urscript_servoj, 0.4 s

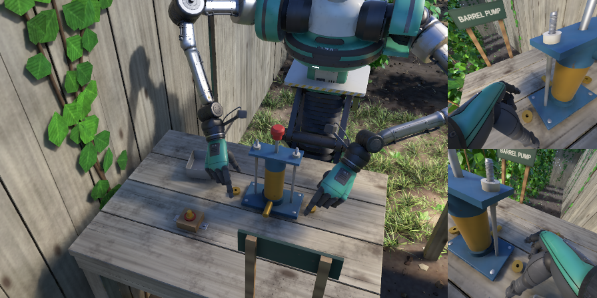R joints -62 134 25 105 -16 -7 157, 504 -177 52, -6 41 -91, 99 14 0, 71, tips 15 -12 123, 15 105 124, 7 43 74, -10 40 66, -21 39 60. L joints 64 50 -84 106 -137 39 -109, 498 61 53, -7 -42 -90, -99 14 1, 72, tips 15 12 123, 15 -106 124, 6 -43 74, -10 -40 66, -22 -39 60. Torso joints 272. Base. Camera 1278 115 833, -72 -30 -62, -36 93 -3
servoj([-1.0734, 2.3404, 0.4387, 1.8310, -0.2839, -0.1226, 2.7448]) # right
rq_move(65) # right
set_thumb([0.015, -0.012, 0.123]) # right
set_index([0.015, 0.105, 0.124]) # right
set_middle([0.007, 0.043, 0.074]) # right
set_ring([-0.010, 0.040, 0.066]) # right
set_little([-0.021, 0.039, 0.060]) # right
servoj([1.1162, 0.8743, -1.4707, 1.8558, -2.3843, 0.6763, -1.9029]) # left
rq_move(65) # left
set_thumb([0.015, 0.012, 0.123]) # left
set_index([0.015, -0.106, 0.124]) # left
set_middle([0.006, -0.043, 0.074]) # left
set_ring([-0.010, -0.040, 0.066]) # left
set_little([-0.022, -0.039, 0.060]) # left
set_torso([0.272])
set_base([0.000, 0.000, 0.0000])

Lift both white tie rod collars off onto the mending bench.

servoj([-0.9202, 2.3494, 0.3528, 1.8955, -0.2279, -0.0909, 2.7429]) # right
rq_move(122) # right
set_thumb([0.015, 0.004, 0.124]) # right
set_index([0.015, 0.090, 0.124]) # right
set_middle([0.006, 0.044, 0.074]) # right
set_little([-0.021, 0.039, 0.059]) # right
servoj([1.1158, 0.8753, -1.4705, 1.8574, -2.3854, 0.6765, -1.9020]) # left
rq_move(64) # left
set_thumb([0.016, 0.012, 0.123]) # left
set_index([0.015, -0.105, 0.124]) # left
set_middle([0.006, -0.044, 0.074]) # left
set_ring([-0.010, -0.040, 0.065]) # left
set_little([-0.021, -0.039, 0.060]) # left
